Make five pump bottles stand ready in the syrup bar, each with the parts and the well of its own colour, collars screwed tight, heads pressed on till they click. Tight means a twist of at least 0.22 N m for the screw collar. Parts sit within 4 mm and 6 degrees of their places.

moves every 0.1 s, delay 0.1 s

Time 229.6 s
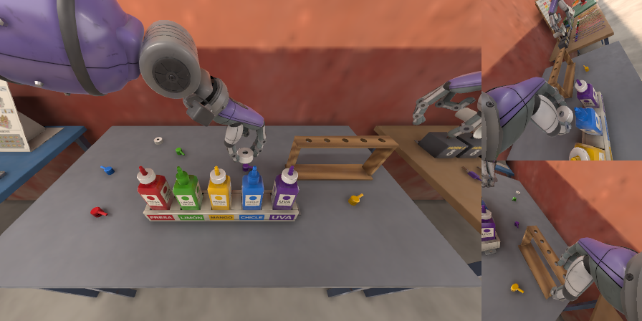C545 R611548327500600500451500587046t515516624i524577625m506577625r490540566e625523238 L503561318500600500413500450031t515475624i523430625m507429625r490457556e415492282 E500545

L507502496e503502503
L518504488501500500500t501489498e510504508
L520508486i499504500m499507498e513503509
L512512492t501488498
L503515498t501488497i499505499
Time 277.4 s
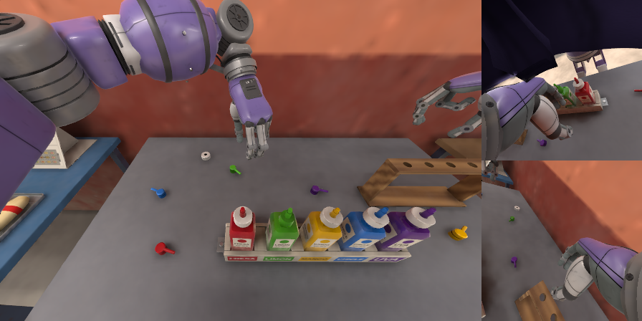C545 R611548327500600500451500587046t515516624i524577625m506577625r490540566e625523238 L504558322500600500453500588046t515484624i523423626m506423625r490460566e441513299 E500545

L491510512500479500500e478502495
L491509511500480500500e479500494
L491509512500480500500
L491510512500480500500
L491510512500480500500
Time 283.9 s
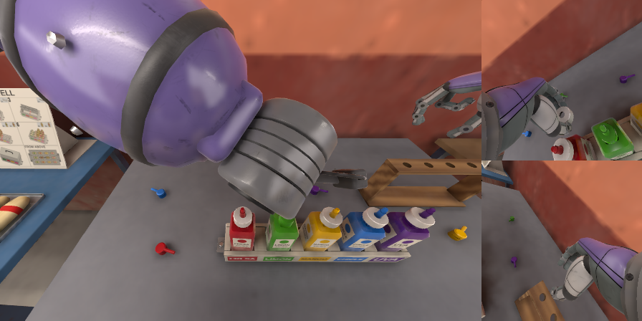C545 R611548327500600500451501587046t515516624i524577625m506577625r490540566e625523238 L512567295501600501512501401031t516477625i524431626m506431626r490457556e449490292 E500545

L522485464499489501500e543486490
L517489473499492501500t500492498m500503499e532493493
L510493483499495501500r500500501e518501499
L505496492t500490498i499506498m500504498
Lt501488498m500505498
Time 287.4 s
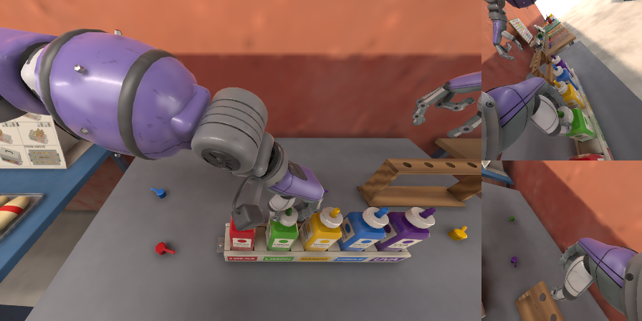C545 R611548327500600500451500587046t515516624i524577625m506577625r490540566e625523238 L524573287500600500401500490030t516477624i523431625m506431625r490457555e428510295 E500545

L500501501500540500500e506545509
L499501501500543500500
L499500500500550501500
L500500500499554501500
L501501500499557501500
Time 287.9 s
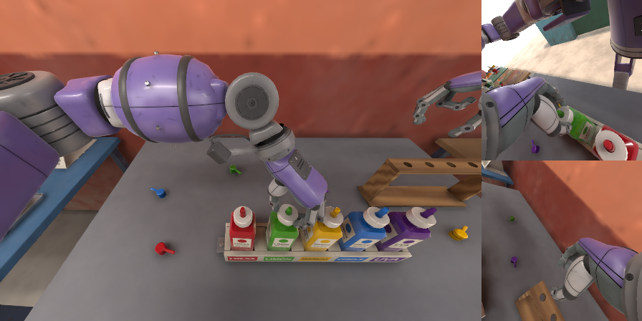C545 R611548327501600500451500587046t515516624i524577625m506577625r490540566e625523238 L524572287500600501424499565030t516477624i523431625m506431625r490457555e432526299 E500545

L500500500500556500500e550504506
L500500500500557500500e553493503
L500500500500550501500t499493498i500504499m500503499
L501500500500540501500t501500500i500500501m500501500e537492498
L501500500501520501500t500501500i500499500m500499500
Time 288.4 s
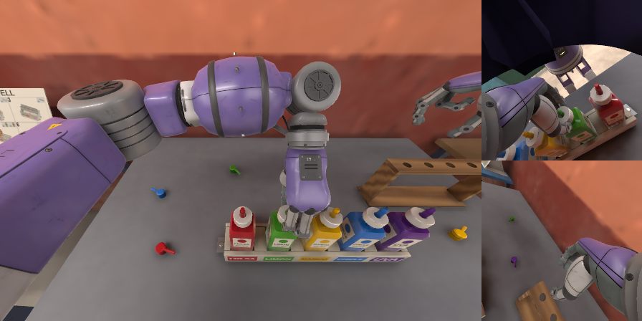C545 R611548327501600500451500587046t515516624i524577625m506577625r490540566e625523238 L524573287501600499508501600031t516477624i524431625m506431625r490457555e456530302 E500545

L500500500501496501500t500501500i500498500m500498500e498493500
L499500501501475501500t499502500i500498499m500497500
L500500501500459501500t499502500i500497500m500497500
L500500500500452500500t500504500i499496500m500496500e457498500
L500500500500448500500i500497500r500501503
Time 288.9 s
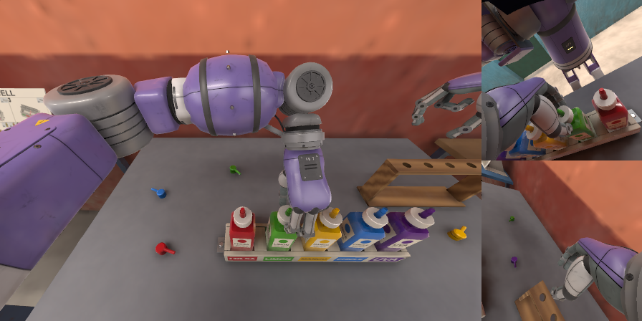C545 R611548327500600500451500587046t515516624i524577625m506577625r490540566e625523238 L524573287499600500478500598038t516480624i524427625m506427625r490457555e453528302 E500545

L500499500500448499500t499502500r500502506e454489494
L500499500500447499500r500502507
L500499499500450499500r500501506e464474489
L500500499499454499500r500501504
L500499500500457499500r500500503
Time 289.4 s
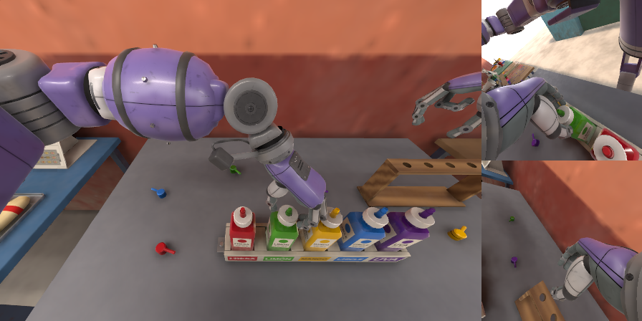C545 R611549328500600500451500587046t515516624i524577625m506577625r490540566e625523238 L524574288499600500406499535043t515483624i524425625m506425625r490460564e430518298 E500545

L500500499500458499500r500500502
L500499499500461499500i500499500e497482495
L500500499499460500500e502510503
L500500500500454500500e512523509
L501500501501450500500e526512511
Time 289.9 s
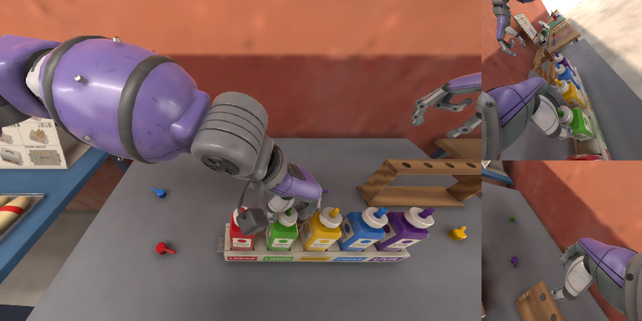C545 R611548327500600500451501587046t515516624i524577625m506577625r490540566e625523238 L524573287499600499405499469043t515483624i524424625m506425625r490460566e428511296 E500545

L501499500501447499500e539494509
L501499500501447500500
L501500500500448500500e555487504
L500500501500447501500e558488500
L500500500500448501500e556487495
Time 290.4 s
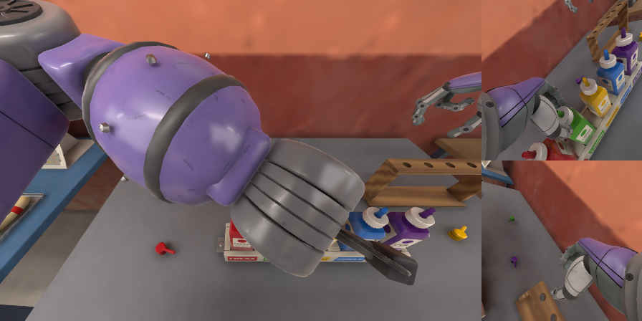C545 R611548327500600500451501587046t515516624i524577625m506577625r490540566e625523238 L524573287501600499467500406043t515483624i524424625m506425625r490460566e448511300 E500545

L500500499501452502500t500495500i500505500m501505500e550489493
L500500500501462502500
L499500500500480501500t500495500m500505500
L499500500500502501500t500496500i500504500m500503500
L499500500500523501500t500496499i500501500
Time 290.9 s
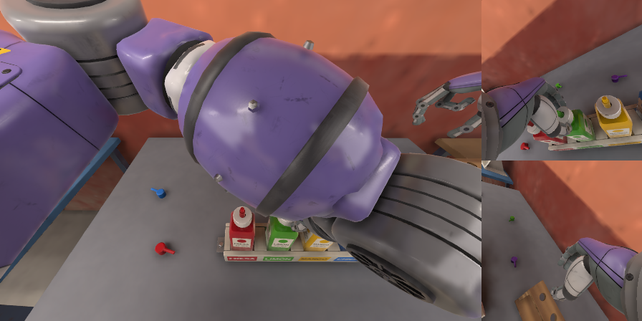C545 R611548327500600500451500587046t515516624i524577625m506577625r490540566e625523238 L524573287501600500528500404034t515478624i524429625m506429625r490460566e467508297 E500545

L500501500500539500500t501485497i499506499m500507498r500500498
L499501500500549500500t501475492i499511497m499512495r500500497e453497503
L499500500500552500500t500475492
L499500500500552500500t500476493i499511497m500513496r500500497
L500500500500552500500t499479494m500512496r500500497e445510496
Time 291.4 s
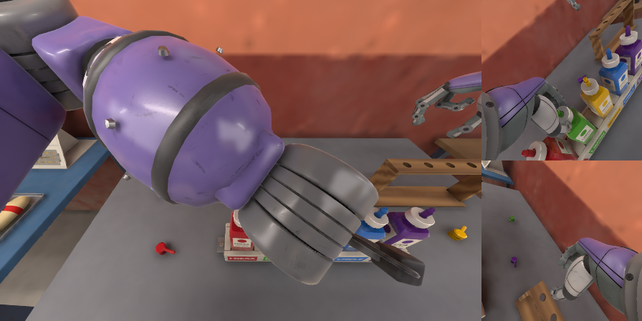C545 R611548327500600500451500587046t515516624i524577625m506577625r490540566e625523238 L524573287500600500447500416029t517475624i524431625m506430625r490460563e444508299 E500545

L499500500500552500500t499480495i499509498m500511497
L499500501499551500500t498482495i499508498m500509497r500500497e462503491
L499500501499549500500t498485497i499506499m500508498e476494491
L500500501500543499500t498487497m500508498r500499497
L501500501500539498500t498488497i499505499m500507498
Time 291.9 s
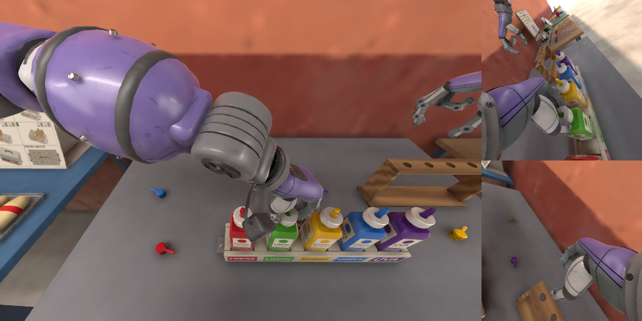C545 R611548327500600500451501587046t515516624i524577625m506577625r490540566e625523238 L524573287499600500401499487030t516476624i524431625m506430625r490459558e428508295 E500545

L501500502499541499500t498489497r500499498e498539508
Re500499500 L500500502499544500500t498490497i500504499m500506498r500499499
L500501500499548500500t498489498r500499499e518539510
L501500500500551500500t498487497i499505499m500508498r500499499
L501501500499553500500t499484496i499506498m500509497
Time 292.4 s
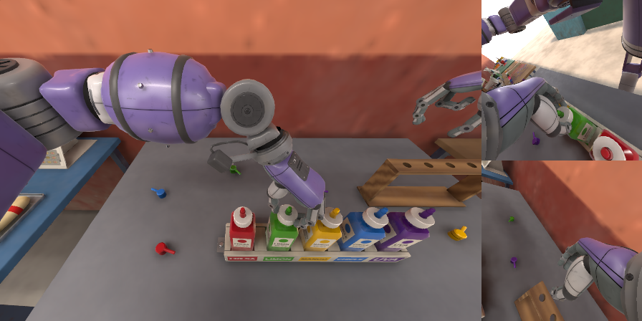C545 R611548328500600500451500587046t515516624i524577625m506577625r490540566e625523238 L524574287500600500416499555031t516477624i524431625m507430625r490458556e431523299 E500545

L501500500499552500500i499506499
L501500500500553500500e549506506
L501500500500552500500e549495503
L501500500500548501500t499491498i500503499m500505498
L501500500500538501500t500499500i500501500m500501500e536492498
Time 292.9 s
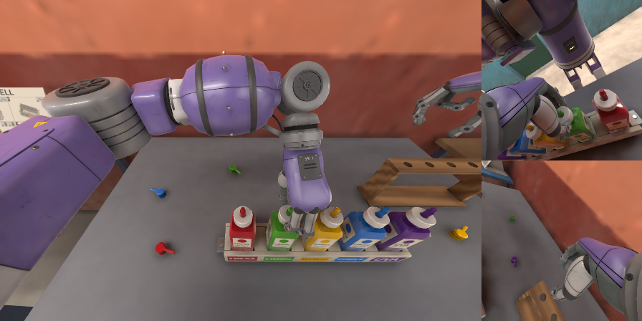C545 R611548327501600500451501587046t515516624i524577625m506577625r490540566e625523238 L524573287500600500494500600030t516476624i524431625m507430625r490457556e452529302 E500545

L501500500500525500500t500501500i500499500m500499500e523489498
L500500500500513500500t500502500i500498500m500498500
Lt499502500i500498500m500498500
Lt499502500i500497500m500497500
Lt499503500i500497500m500497500
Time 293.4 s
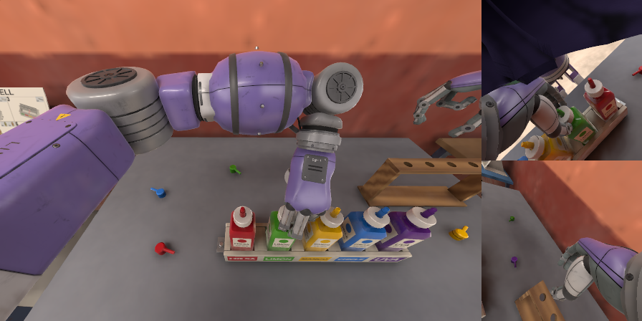C545 R611547327500600500451501587046t515516624i524577625m506577625r490540566e625523238 L524573287500600500524500597036t516479624i524429625m507428625r490457556e463526301 E500545

L500500500500497500500i500497500m500497500r500501503
L500500500500488500500r500502506
L500500500500477500500i500498500r500502507
L500500500501464500500r500501506e467498501
L499500500500454500500r500501504
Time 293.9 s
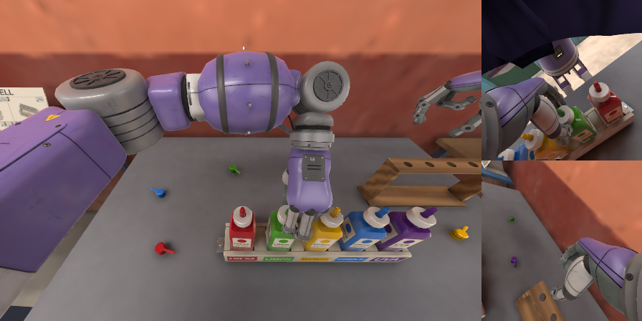C545 R611548327500600500451500587046t515516624i524577625m506577625r490540566e625523238 L524573287500600501494499600042t515482624i524425625m507424625r490460563e455526302 E500545

L499499500500449500500r500500503e453495498
L499500500499448499500e453491495
L500500500500449499500
L500500500500449499500e463475489
Re500500500 L500500500500452499500
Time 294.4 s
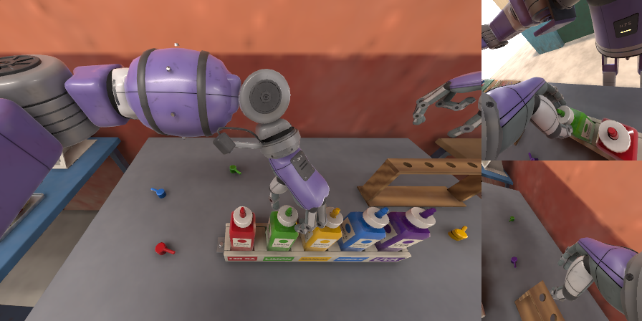C545 R611549327500600500451500587046t515516624i524577625m506577625r490540566e625523238 L524574287499600500416499555042t515482624i524424625m507424625r490460566e433520299 E500545

L500499500500456499500e483457487
L500501499500460499500
L500498500500464499500
L499500499499465500500e500487496
L499501499499461500500e503515505
